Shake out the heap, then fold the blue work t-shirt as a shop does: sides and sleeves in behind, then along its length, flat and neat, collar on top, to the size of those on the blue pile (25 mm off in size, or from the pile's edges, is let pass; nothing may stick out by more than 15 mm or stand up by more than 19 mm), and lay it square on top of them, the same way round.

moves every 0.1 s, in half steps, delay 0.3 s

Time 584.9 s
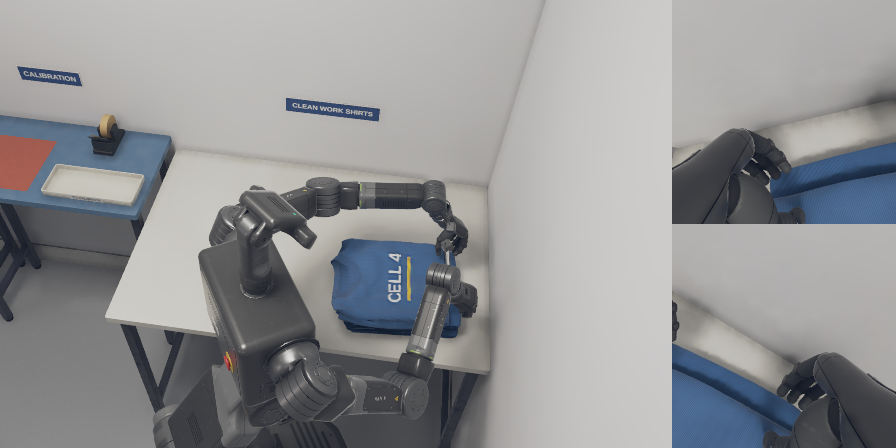C549 R599878512480594529598521499040t515520624i521575625m504576625r487574622l472577610e556854428 L600877555483597482405479476040t515480624i521426625m504424625r488425621l473423610e506827560

R499518498501500494500t500499500i500499500m500499500 L499520496502500496500t500501500i500501500m500501500r500502500l500503500
R496514498502500493500i500501500 L497516497502500493500t500504500i500499500m500501500r500500501l500501500
R496512498501500492500 L496514498504500492500r500499500l500499500
R496514498499500493500 L495514497502500493500r500499500l500499500
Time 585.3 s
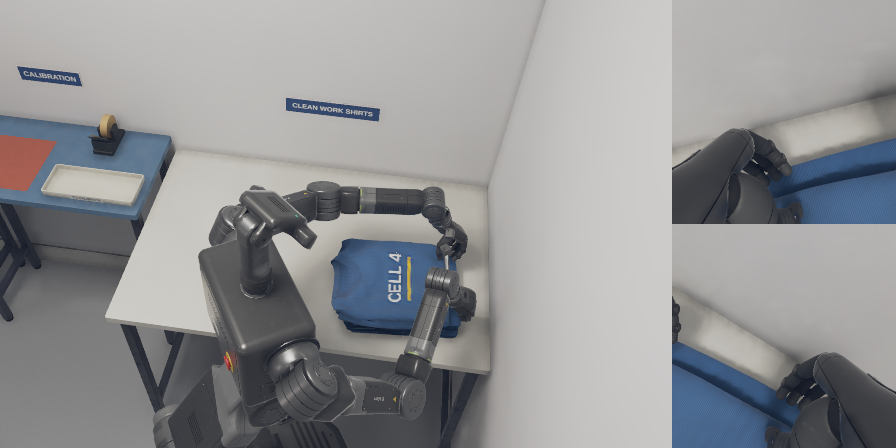C549 R599883513481594529598520499027t516528623i521569625m504572625r487573622l472575610e555855428 L600883555483597483405480476028t515472624i521430625m504427625r488427621l473425609e506829558

R496514498499500493500 L496514498502500493500
Rt500498501 L497510497
Lt500501501
hold
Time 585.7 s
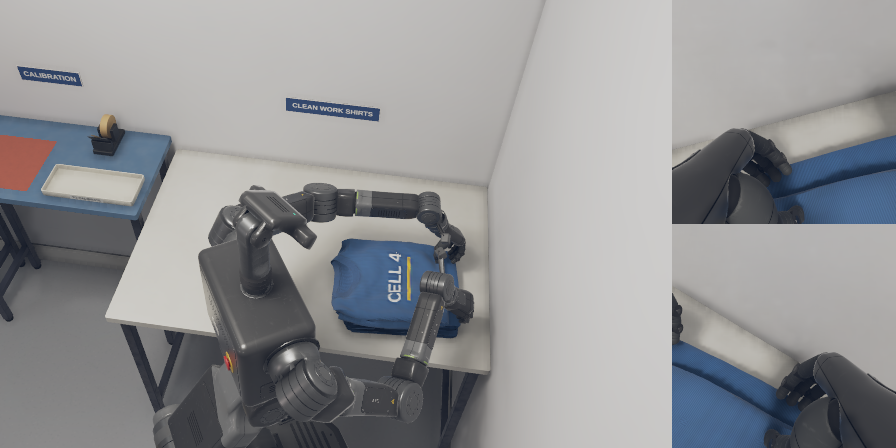C549 R599886513485595529599515499035t515522624i521572625m504572625r487573622l472575610e553857427 L600886555488598485404485476035t515478624i521428625m504428625r488427622l473425609e504832559

L499500498
hold
Lt499500500
R499500498t500499500r500502501
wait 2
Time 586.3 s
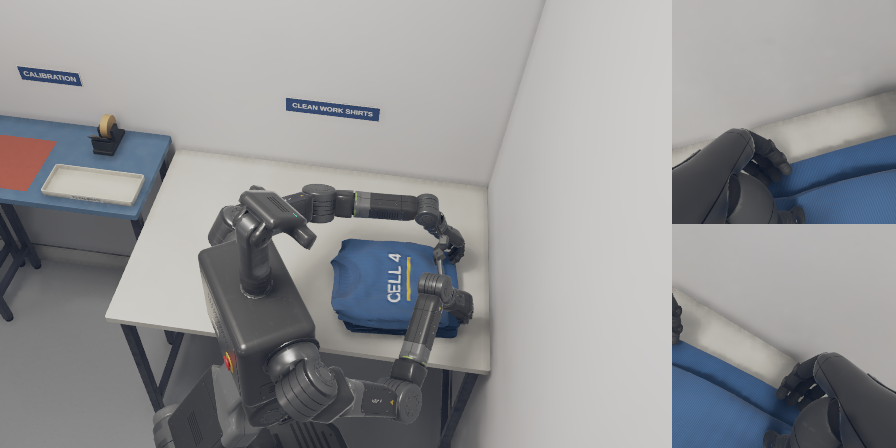C549 R599887513487595529599514499036t515521625i521572625m504572625r488572622l472575610e553858426 L600887555489598485404486476036t515479625i521428625m504428625r488427622l473425609e503833559

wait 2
Rr500502500
Rt499499499
Lt500501500
Rt499497499i500502500m500501500r499504500l500502500 Lt500502499i500498500m500499500r500499500l500498500
R500498497501500504500m500502500r499505500 L497496497498498501500t500503499m500498500r500498500
R500496497501500507500t499496500i500503500m500503500r499506500l500503500 L497496497498498504500t500503500
R500496497500500510500t500495501i500503500m500503500r500507501l500503500 L499494496496498508500t500505500i500497500m500497500r500497500l500497500
R499496498502500509500 L499492496498500510500
R497500500503502503500t500497501r500505501 L496496495500500503500t500504500
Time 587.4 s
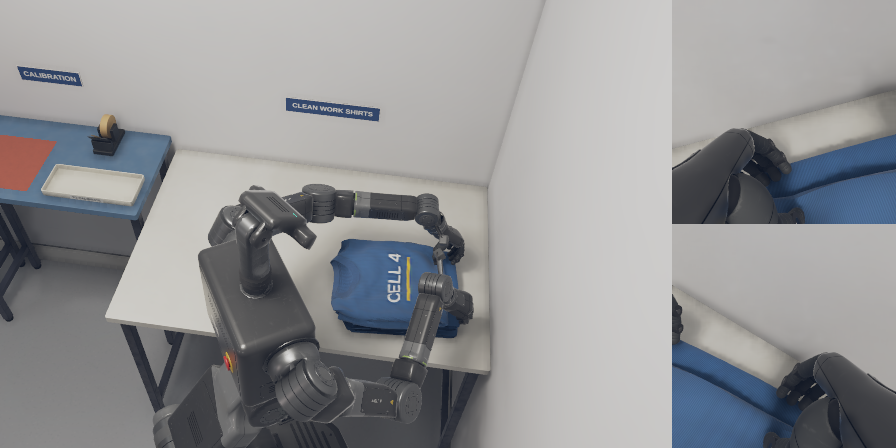C549 R599887513485595529599516499039t515519623i521574625m504574625r487574621l472576610e553858427 L599887555489598484404485475039t515480624i521426625m504426625r488426622l473424609e503833559

R493504498501500494500t500500501 L493502498502500493500t500501500
R489508499500500487500t500502500 L489506499503500487500t500499500
R487510497499500486500t500503500i500499500m500498500r500501500 L489506499504500486500t500498500i500501500m500502500r500502500l500501500
R489508499501500492500t500504499m500499500r500493500l501494500 L490504498t500498500m500501500r500505500l500505500
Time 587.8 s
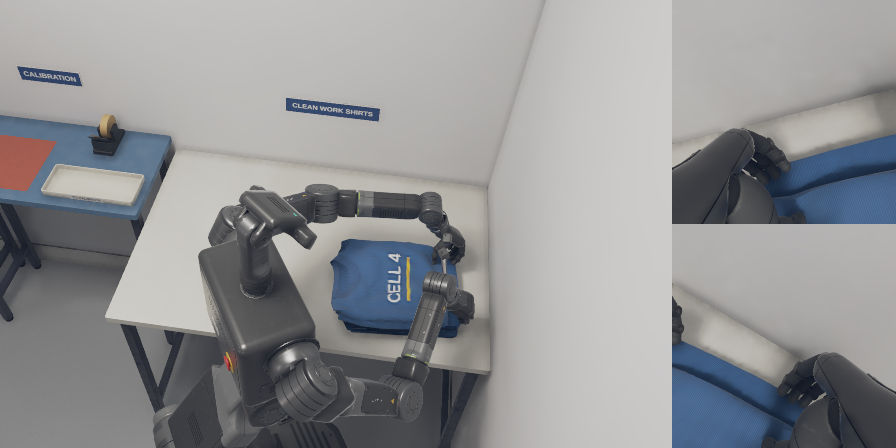C549 R599886513482594530598519498046t515515625i521576625m504576625r487578622l472579610e553857427 L599887554485597483405481475045t515485624i521424625m504424625r488423622l473421609e505832558

R490506498502500499500t501509499i500495500m500497500r500490500 L492502496502500499500t501491500i500505500m500502500r500506500l500506500
R493504498501500504500t501517497i500491499m500495499l500494500 L493500498500500503500t500497500i500503500m500503500r500502500l500502500
R493504498t502522495i500488498m500493498r500494500l500497500 L495500497498500504500t500497500m500502500r500503500l500503500
R493502498501500504500t502523493i499487497m500492498r500495500l500496500 L495500497t500488498i500506499m500505499r500504500l500504500
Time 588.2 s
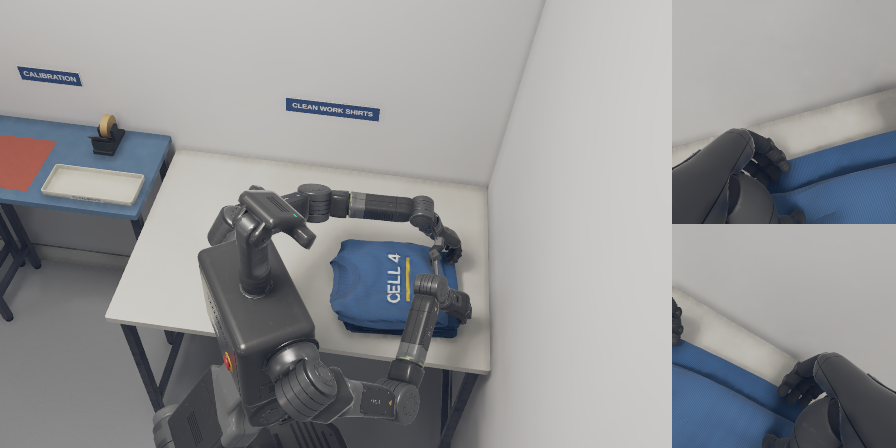C549 R597887513489595529599512499042t515518625i521576625m504575625r488579622l472578610e552859426 L598888554492599485404488475042t515482624i521424625m504425625r488425622l473423609e500835561

R492502499501500504500t501515496m500493499r500494500l500495500 L493500495498500504500t499499500i500503500m500503500r500503500l500503500
R493502498499500506500t500504500i500496500r500494500l500494500 L492500496t499498500i500504500m500504500r500502500l500503500
R493502498499500506500m500497501r500495500l500495500 L495498497501500504500t500499500i500500501m500500501r500503500l500503500
R492500496501500504500t499500500i500497500m500497500r500496501l500495500 L493498498501500504500t501488498i500506499m500503499l500503500
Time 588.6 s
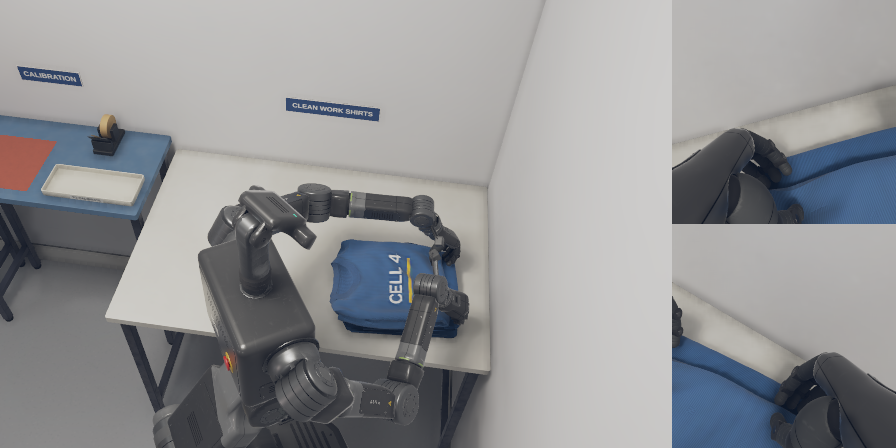C549 R596888513487595530599514499007t517542619i521561623m504567623r488568621l473570610e551859426 L597888554490598484404486475029t516474623i521430625m504429625r488431622l473429609e500835561

R490500498501500504500t499501500m500497500r499496501l500496500 L492498496499500506500t502477493i499512496m500506498r500503500l500503500
R492500499502500506500m500497500l500496500 L492500496498500504500t502473490i499515495m500508497r500503500l500503500
R494500499501500507500i500498500r500498500 L497498497498500504500i500511496m500507498r500503500l500504500
R494500499501500507500t500503500i500497500m500497500r500498500l500498500 L497500497498500507500t502486494i500509497m500505499r500503500
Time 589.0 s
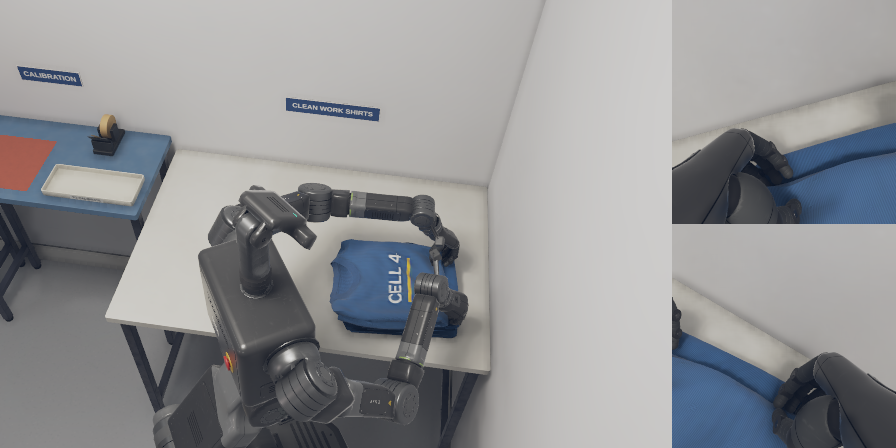C549 R595888513484594529599517499002t517544620i521559623m504563624r488562621l473564610e551859426 L596888554487598484405484475024t516471623i521433625m504431625r488434622l473432609e500834561

R493500498499500508500t500504499i500496499l500498500 L497498497498500507500i500510497m501505499r500503500l500503500
R493500498502500509500t501507498i500495499m500496499r500498500 L495500497498500507500t502486494i499511497m501505499r500503500l500502500
R493500498502500509500t501507498i500495499m500496499r500498500l500497500 L495500497498500507500t502485494i499512497m500506499r500503500l500503500
R494500499501500507500i500495499 L495500497499500508500r500503500
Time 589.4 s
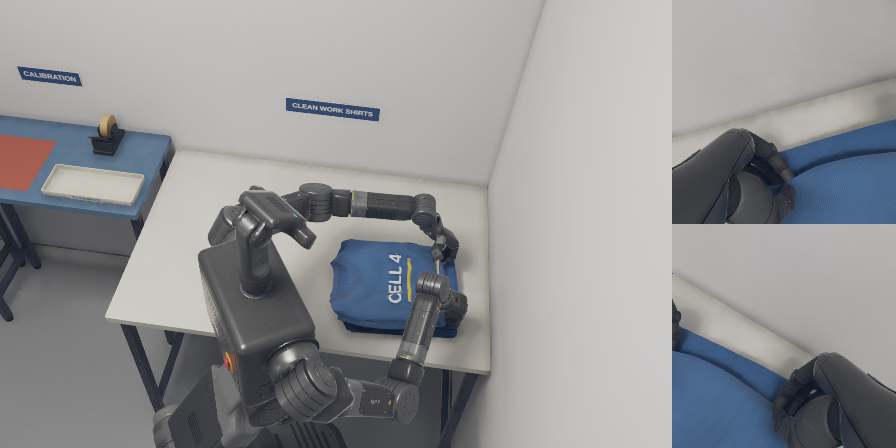C549 R594888513481594530598521499000t516545620i520556623m504559624r488558621l472560610e551859427 L595888553483597483405479475002t517456619i521440623m504437623r488437622l473436609e501834561

R494500499501500507500t501505498m500497499r500498501l500498500 L495500497499500508500t502484493i500513496m500507498r500503500l500503500
R494500499499500506500t500503499m500498500r500498501l500498500 Li500514496m501507498r500504500
Rt500500501i500496499 Ll500502500
Rt500498501i500497499m500500501 Lm500507498l500502500
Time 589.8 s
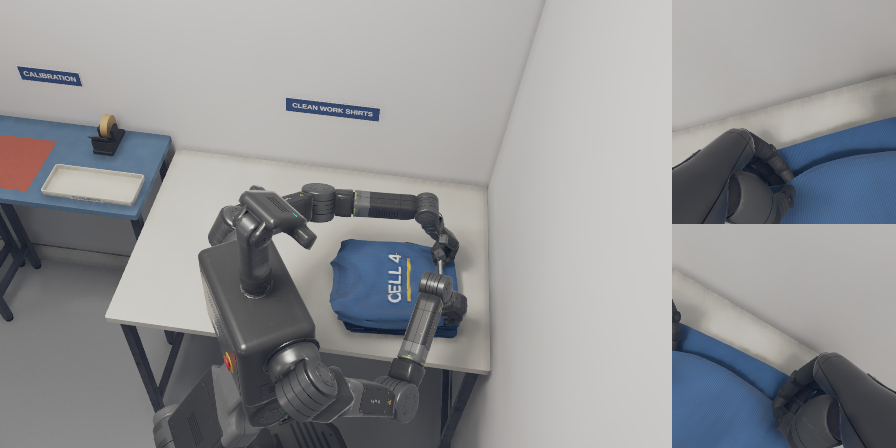C549 R593888513476592530597526499000t516547620i521556624m504556623r488555621l472557610e551859427 L594888553479596482406474475001t516456620i520440624m504439624r488440622l473439609e503833560

Rl500499500 Lt502483493i499514495r500503499
Rt501503499i499495499m500499500r500499500l500499500 Lt502481491i499515494m500507497l500502500
Rt501505499i499494499 Lt502480491i499516494m500508497
Rt502514494i499490496m501496499 Lr500503499
Rt503519490i499487494m501494498l500499500 Ll500501500
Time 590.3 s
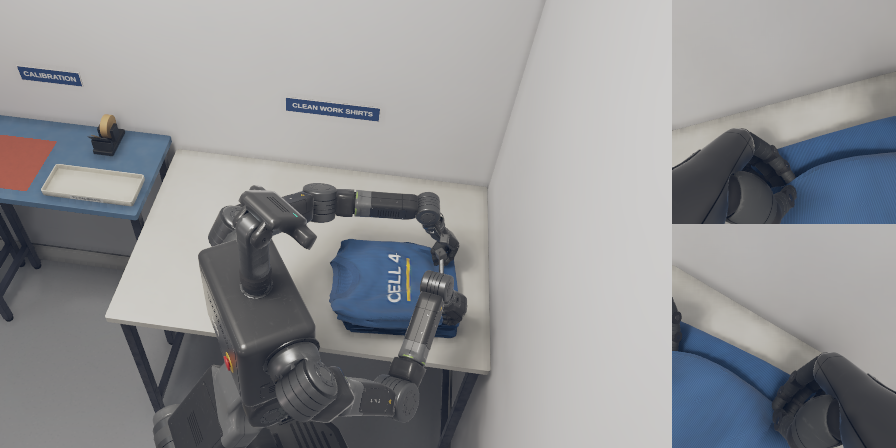C549 R593888513474592530596528499000t516545621i521555624m504555624r488553621l472555610e551858428 L594888553477596481407473476001t517457621i521441625m504441625r487443622l473442609e503832559

Rt503519490i499486494r500499500l500498500 Lt502479490i498517494m501508497l500501500
hold
Rm500496498 Lm501508497r501503500l500501500
Rt504517491m500495498 Lt502478489i499518493m501509496l500501500
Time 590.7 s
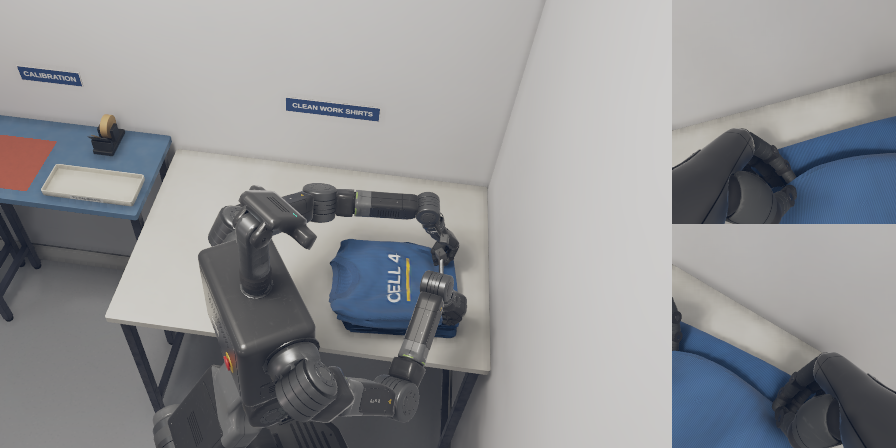C549 R593888513474592529596528499000t515549620i520555625m505552623r488551621l472554610e551858428 L594888553477596481407473476000t517456621i522441625m503441625r487444622l473444609e503832559

hold
Ri500484493 Lr500503499l500501500
Rl500499500
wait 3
R502496499501500502500 L500500500500500503500
R506494498501500504500t503513494i501486495m500497499r499501501l500501500e510490500 L502498499498500504500t501482492i499515494m500507497r500501499l500499500
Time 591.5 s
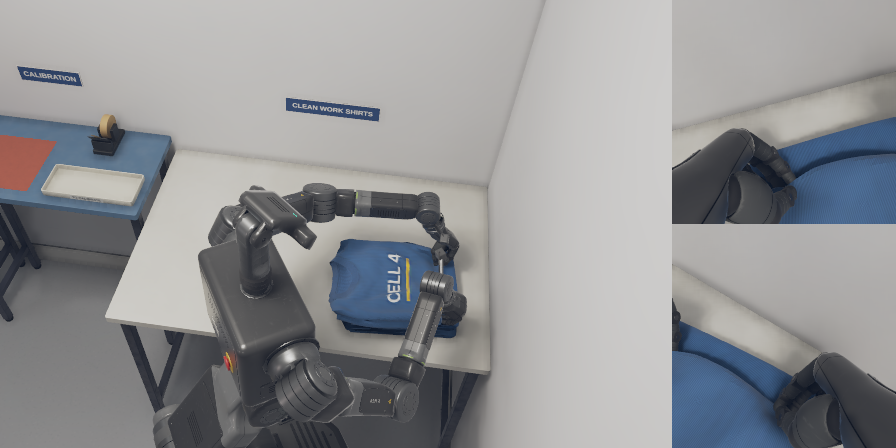C549 R593888513474592530596528499000t514549620i518556625m504552623r488550621l472552610e551858428 L594888553477596481407473476000t517457622i521441626m505442625r487445622l473446609e503832559

R509494498501500504500t502499500i502494497m500503500r499506501l499507500 L506496498499500506500t500495498i499507497m500502498r500497499l499495500
R509492498501500504500t501489504i502500500m500506502r500508500l500508500 L507496497499500506500t499507502i500500499m500499500r500494499l500494500
R507492499501500504500t501481504i501508500m500508500r500512500l500511500 L509494498499500506500t498515503i500493500m500493500r501492499l500490500
R509492498501500504500t500488503i501504500m500505501r500506500l501505500 L509492498499500506500t498511502i500496500m499497500r500495500l500495500
R507492497501500504500t500489501i501508500m500508500r500505500l501507500 L507492499499500506500t499515501i500492500m499493500r500493500l500492500
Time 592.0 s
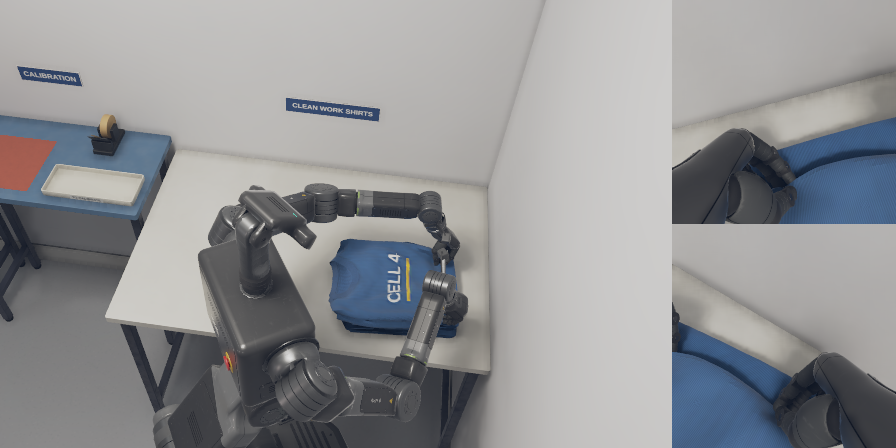C549 R593888513472591530596529499000t514549620i518556625m504552624r487551622l472552610e552857428 L594888553475595481407471476000t517457622i521441626m504442625r487445622l473445609e505831558

R506492498501500504500t500496501i501502501m500504501r500504500l500503500 L506492498498502504500t499508500i500499500m500498500r500497500l500497500
R503492497t500492501i500507501m500508501r500508500l500507500 L503490497t500507500i500494500m500494500r500493500l500492500
R502490499500500503500t500497500i500502500m500503500r500504500l500503500 L502490499t501500500i500498500m500498500r500497500l500497500
R499490498t500493500i500507500m500507500r500507500l500507499 L499490498t501504500i500492500m500493500r500492500l500492500
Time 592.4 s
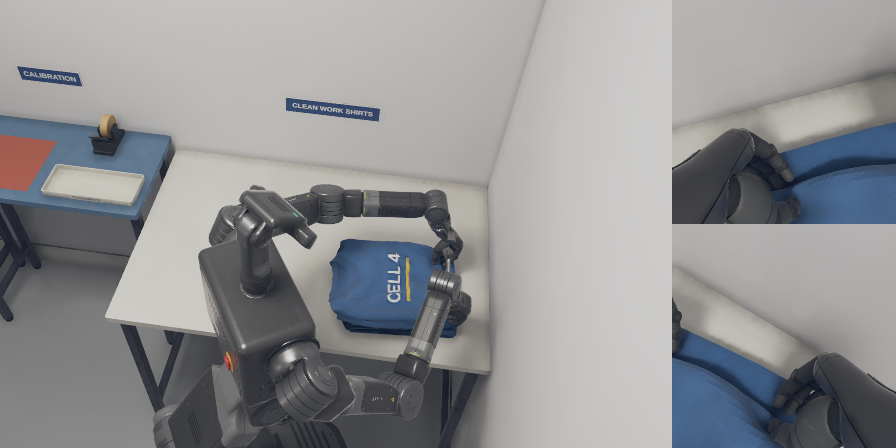C549 R595887513470590530595532499011t515534624i521561625m504559625r487561621l472563610e553856429 L596887553472594480409467476017t515469624i521437625m504437625r487438621l473436609e509829555

R499488498t500499500i500501500m500501500r500500501l500501500 L497490500t500501500i500497500m500497500r500497500l500497500
R499490498t500494500i500506500m500505500r500505500l500505500 L497490500t500506500i500493500m500493500r500493500l500493500
R502488499t500498500i500501500m500501500r500501500l500501500 L498490501t500502500i500498500m500498500r500498500l500498500
R499490498t500493500i500507500m500507500r500507500l500507500 L498490501t500506500i500494500m500494500r500494500l500494500
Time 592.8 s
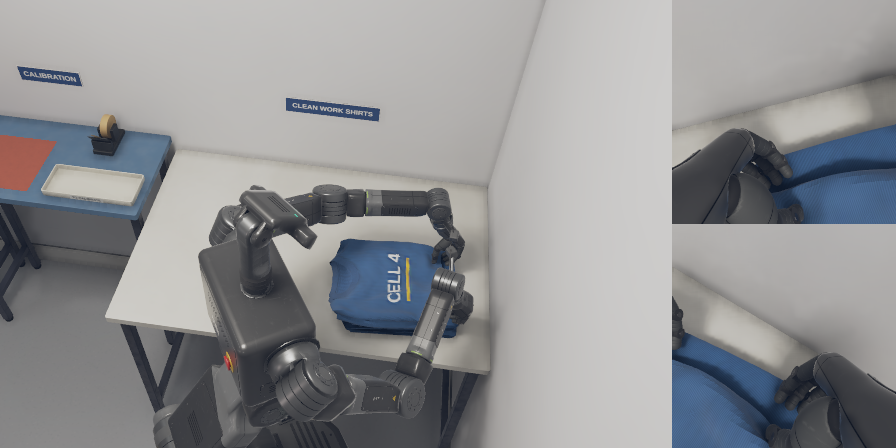C549 R596885513467590530594534499025t515527624i521567625m504567625r487568621l473570609e554855429 L597886553470593479409466477030t515476624i521431625m504431625r487430621l473428609e510828555

R499492498500500497500t500492500i500508500m500508500r500508500l500508500 L497492500
R497500497501500492500 L496500498502500493500t500504500
R496508498500500484500 L493506498504500486500
R493514498499500480500 L492514499506500479500e459522528
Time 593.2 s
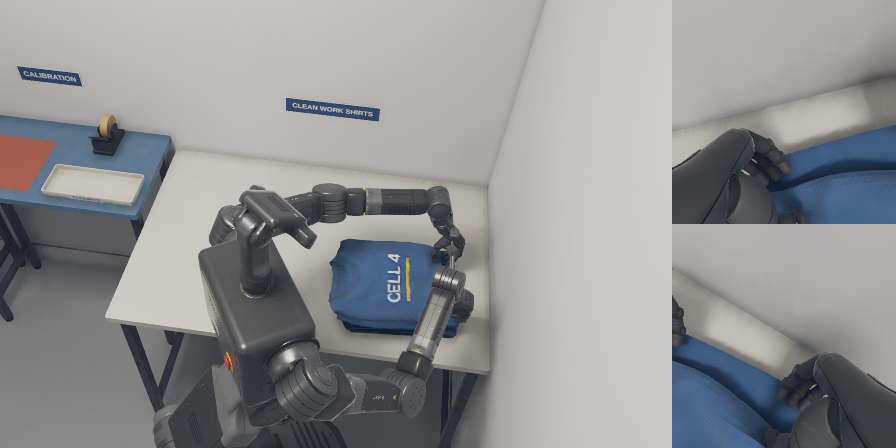C549 R596883513467590530594534499034t515523624i521571626m504572625r487572622l473574609e555854430 L596884554470593479409466477040t515481624i521425625m504425625r487424621l473422610e510828555

R492514499501500479500 L493514498506500479500
R492516496501500479500 L492516496505500481500
R493516498499500480500 L493514495505500481500
R493514498499500483500t500499500 L495512497505500483500
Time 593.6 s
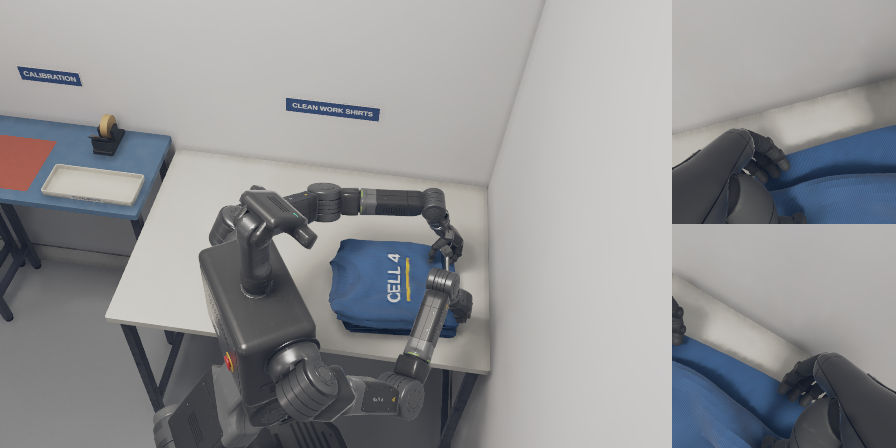C549 R596885513475592530596526499048t515516624i521579626m504578625r487579622l473581610e553856428 L596885554477596482407473476047t515484624i521422625m504422625r487421621l473419610e505830558

R496512498500500484500 L496510498503500485500
R496510498500500487500 L496510498503500487500
R497510497501500489500 L496510498503498487500m500499500
Rt500499500r500502501 Lt500498500
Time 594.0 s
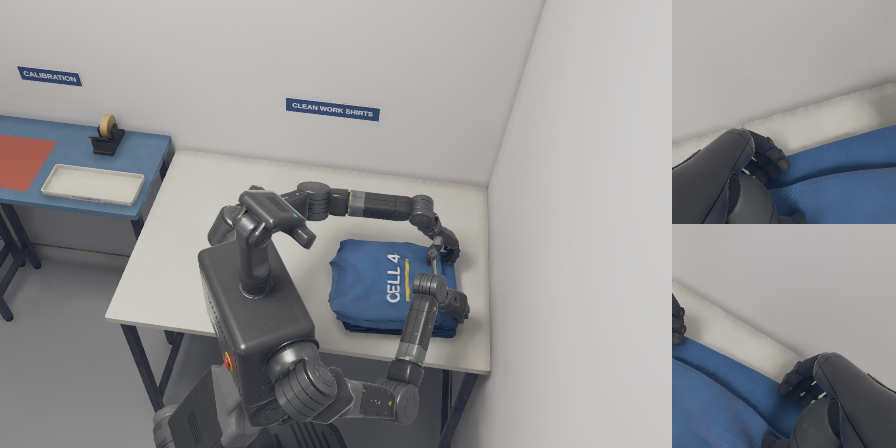C549 R595887513488595530599513499048t515516624i521579626m504579625r488578621l473581609e551859426 L595888554490598485404486476048t515485624i521422625m504422625r487421621l473419610e499834562

R500510497500500497500
hold
Rr499503501 Lt501497500
Rt499499500
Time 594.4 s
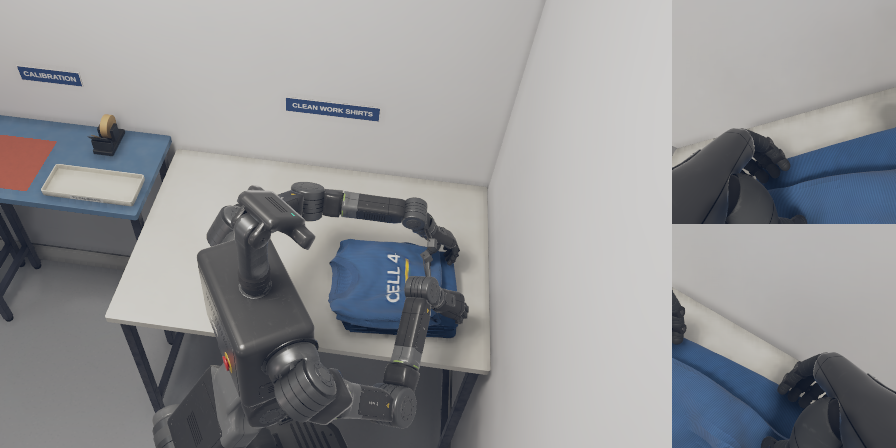C549 R595888513495595530600505499048t515516624i521579626m504579625r488578621l473581610e550860424 L595888554498599486403494475049t515486624i521422625m504422625r487421621l473419610e495836564

R499504498r499504501 L499512498502500499500
R502492499498502504500 Lt501497501
R503480497499502506500r500504500 L499514498
R504468499499500506500r500501500 L497514500500502497500t501496501
R504462499499500506500r500499499 L496518498502502496500
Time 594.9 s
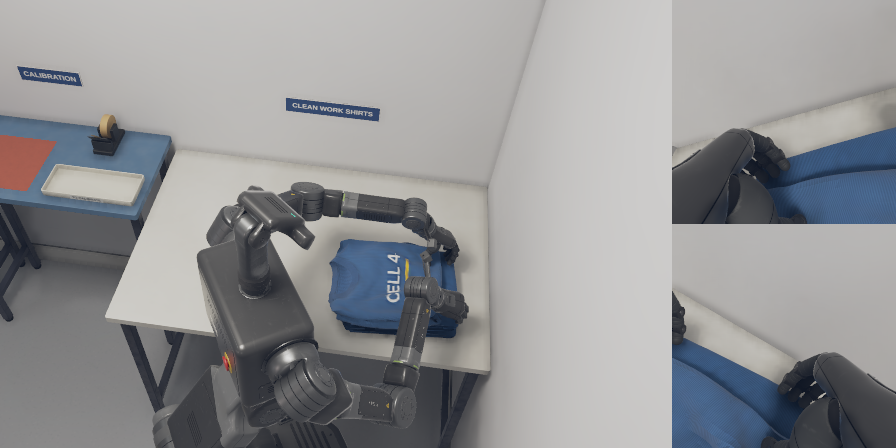C549 R595888513496595530600505499048t515515624i521579626m504579625r487578622l473581609e550860425 L595888554497599486403494475049t515486624i521422625m504421625r487421621l473419610e495836564

R504460499499500506500r500498500 Lt501494500
R502466499499500506500 L493522498i500502500m500502500r500502500l500502500
R494480499500500503500t500501500r500499500e508492501 Lt501493499i500503500m500501500r500506500l500506500
R487494500499500498500 L490522498t500498499i500501500r500501500l500499500
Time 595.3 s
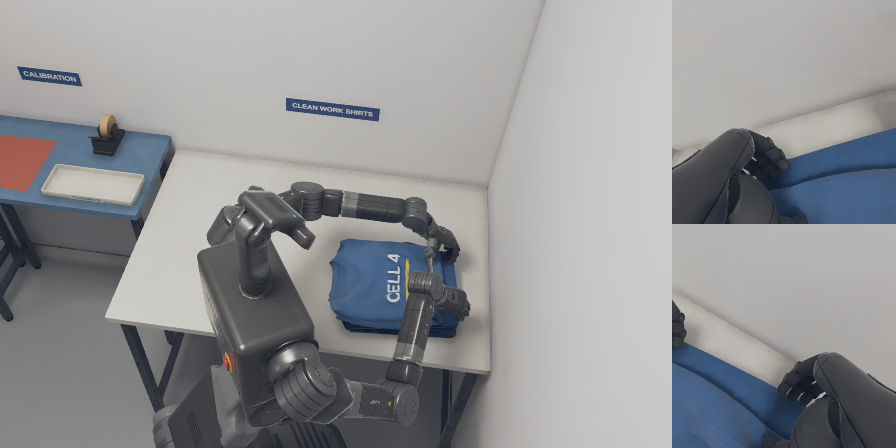C549 R595883513492595529600508499049t515515624i521579626m504579625r487581622l473581609e552859426 L596887554499599487403495476050t515487625i521422625m504421625r487421621l473419610e495836564

R484502500 L490522498t500497500i500501500r500504500l500503500
R484502500500500497500 L490522498t501489499i500505499m500503499r500503500l500504500
R484500500500500497500 L490522498t500497501i500504500m500503500l500502500
R486506499499500496500 L489522496t500501501i500504501m500504501r500504500l500503500
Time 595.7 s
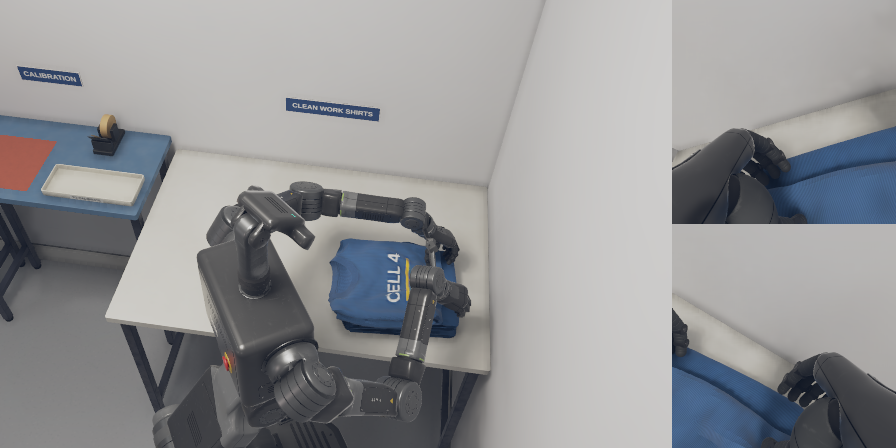C549 R594879513491595529599510498049t515515624i521579626m504579625r487579622l473581609e553857427 L595887554499599487403496476047t515485624i521424625m504423625r487425621l473423610e494836564

R492518499499500496500 L490522498501498502500i500503501m500504501l500503500
R497530500501500494500 L489524496i500505500m500505500r500504500
R499536498501500494500 Li500505500m500506500r500503500l500504500
R499536498501500494500 L488524494i500505500m500505500r500505500l500504500
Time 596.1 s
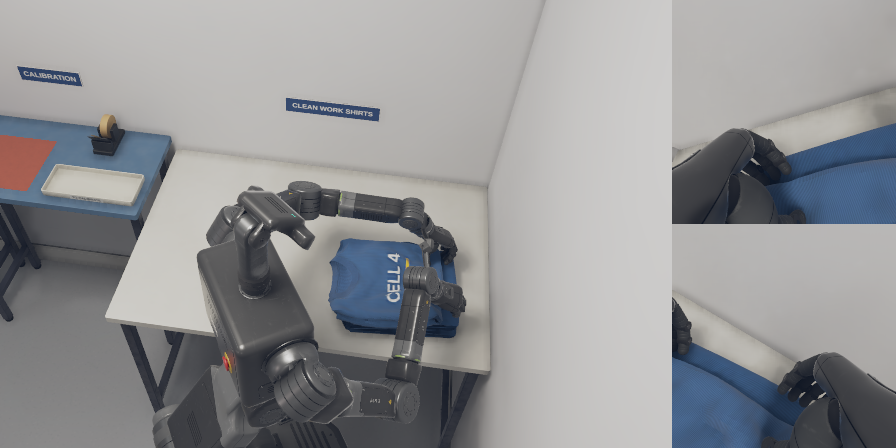C549 R591879513493596529600508498048t515515624i521579626m504579625r487579622l473581609e552858427 L594887554499599487403496476040t515482624i521428625m504426625r487428621l473425610e493836565

R499536498501500494500 L486522496500500503500m500505500l500505500
R499532498t500501500i500499500r500497500l500497500 L486522496t501491499i500506498m500502499r500505500l500507500
R496522498t501506500i500496500m500498500r500494500l500494500 L487522497500500503500t502480496i500512496m500505498r500505500l500506500
Rt501514498i500492499m500496499 L490520498500500503500t503471491i499516494m500508497l500505500
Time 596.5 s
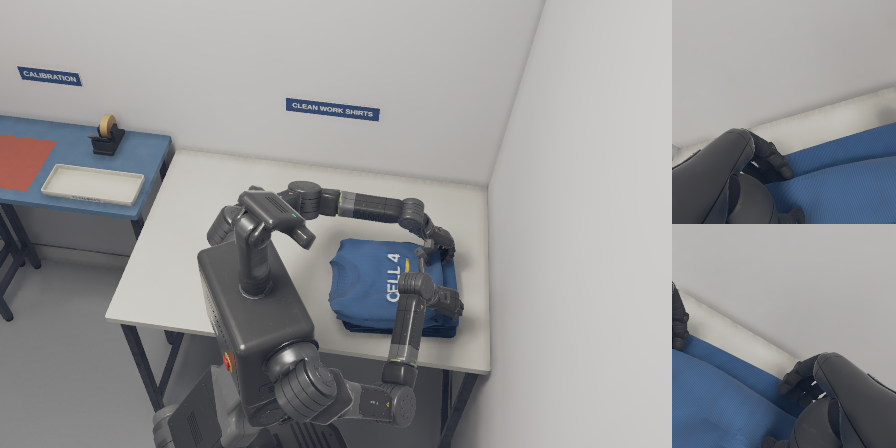C549 R591885513497596529600504498048t515515624i521579626m504579625r487579622l473581609e549861425 L594887553499599487403495475032t515480624i521434626m504432625r487433621l473430610e493836565

R494518499t502524496i499488498m500493499 L493518498499500506500i499513496r500503500
R494516499t501523495i499489498m500493499r500497500l500497500 L497514500499500506500t503480493i499510497m501506498r500504500l500503500
Rt501525494i500489498m500492499r500495500l500496500 L497512500499500506500i500511497m501506499r500505500l500504500
R496512498t501520494i500490498m500492499r500493500l500494500 L494510499499500506500t502483494i500513496m500507499r500506500l500504500
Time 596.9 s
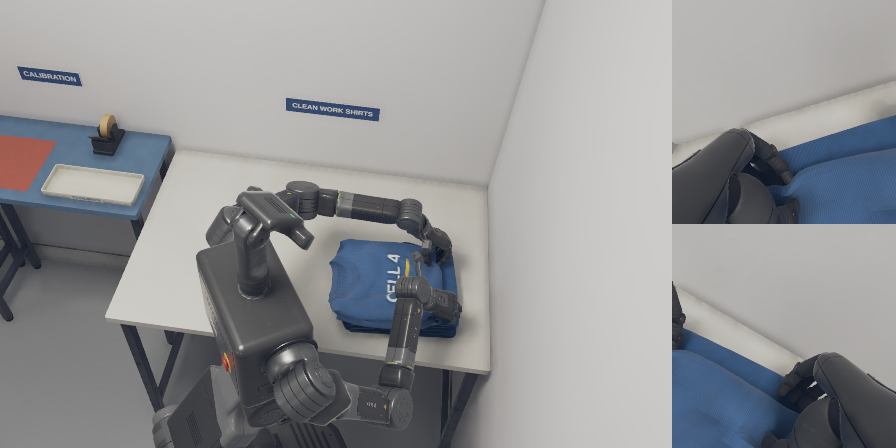C549 R590888513498595530600502499042t516519624i521575625m504577625r487574621l473576609e548862424 L591888553497599487403494475010t515466621i521444622m504438624r487439622l473437610e492837565

R493510498500500503500t500512496r500492500l500494500 Lt502482493i500513496m500507499r500506500l500504500
R490510498t499506499i500494499m500495500r500492500l500494500 Lt502481492i499515495m500508498r500506499l500504500
R492510496499500506500t499502500i500495499r500494500l500495500 Lt502480492r501506499l500504500
R490510498t499505499i500493499m500496500r500495500l500496500 Lt502479491i499516494m500508497r501506499l500504499
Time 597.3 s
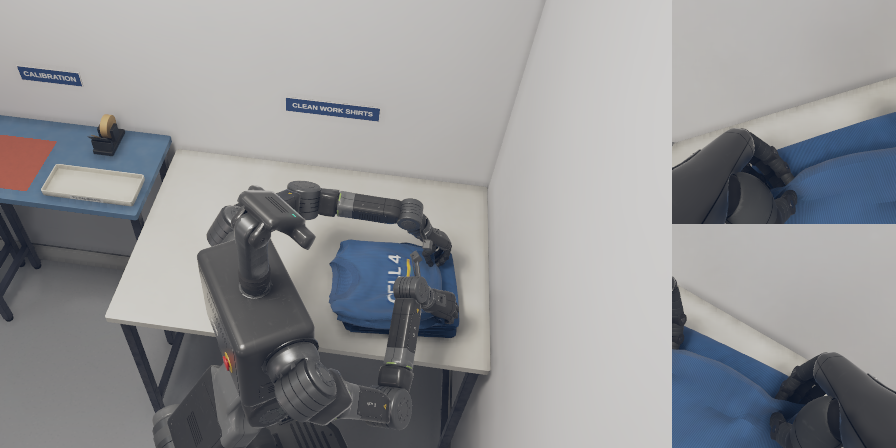C549 R590889513499596529600502499009t518541620i521563623m504567624r488571621l472571610e548862424 L591889553494599486403491475003t516461621i521444624m504442624r487441622l473441610e492836565

R489510499t499504499m500496499r500495500l500496500 Lt503478491i499517494m500508497
R487510497t499508498i499491498m500495499 Lt502477490m501509497r500506499l500502500
R487510497499500506500r500496500l500497500 Li496517493r501507497l500502500
R487510497t500513494i499487496m501493498r500496500 Lt502476490i496517493m501509497r501508497l500502500
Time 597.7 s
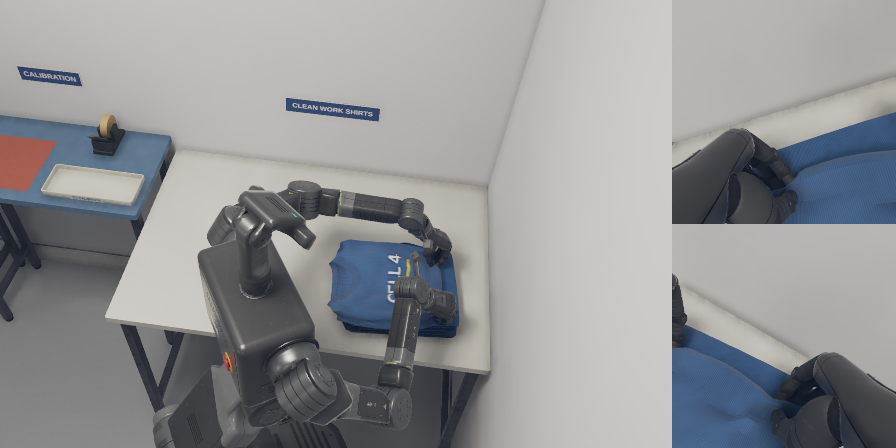C549 R589889513497596529600503499006t518542620i521562624m504565624r488565621l472565610e548862424 L591889553494599486403491476002t516462621i521445625m504443624r487445623l473446610e493836565

R489510499499500506500t500512495i500487496l500498500 Lt502475489i498518492m500509496l500502500
R487510497t500516493i500485495m500493498r500497500 Li499519492m500509496
R487508497499500506500t500517492i500484494m500493497l500499500 Lt502474489m500510496l500502500
R487508497m500492497r500497500l500498500 Lr501506497l500501500
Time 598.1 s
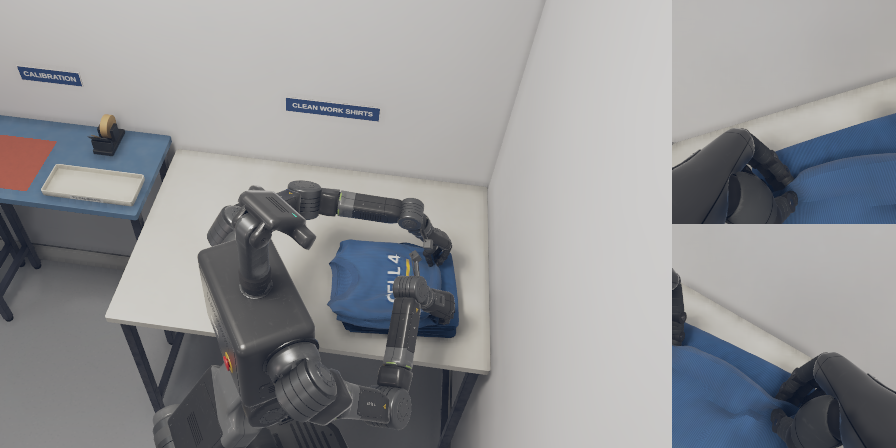C549 R588888513496596529600505499004t518544620i520562625m504562624r488561621l472561610e547863424 L591888553494599486403491476002t515462622i520446626m505445625r487448622l473449609e493836565

Rt500517491i499483494
Lt501473488
Rr500498500 Lt501472488
Rt500518491
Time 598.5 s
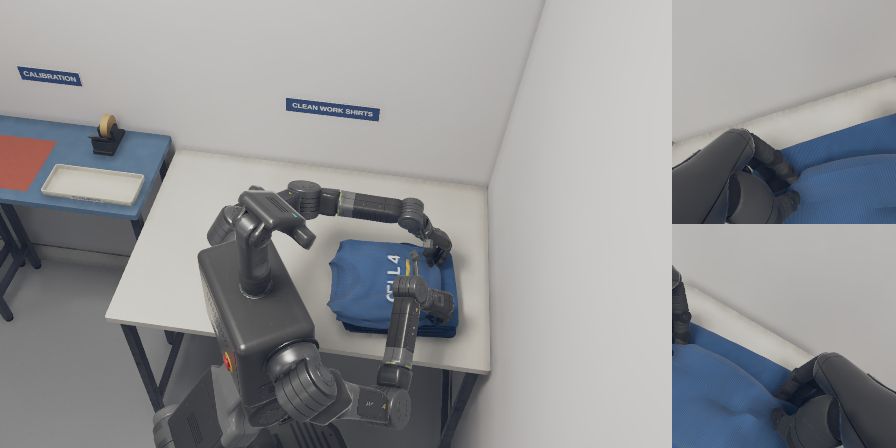C549 R587888513495596529600506499002t518544621i521562625m504561624r488559621l472559610e547863425 L591888553494599486403491476001t518463623i526447626m504446625r487449622l473451609e493836565

Rr500498500l500499500
Rm500492498 Li493518492m501510495
Ri500482494
Rr500498500 Li495520491
Rt500519491m501492497l500499500 L494514499i500521491
Rr500497500
